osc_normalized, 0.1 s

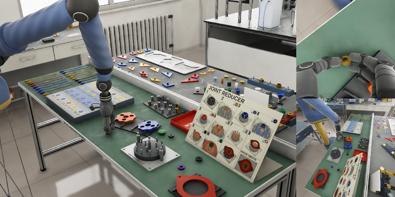R 253 -675 15, -1 0 -100, 94 33 -1, 19, tips 0 -23 159, 15 19 160, -15 19 160. Base. Camera -1157 -1422 905, 85 32 -41, 32 -94 -6

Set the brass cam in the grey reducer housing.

[-0.003, 0.002, 0.087, 0.000, -0.001, -0.027, 0.94, 0.000, 0.000, 0.000, 0.000, 0.000, 0.000, 0.000, 0.000, 0.000, 0.000, 0.000, 0.000]
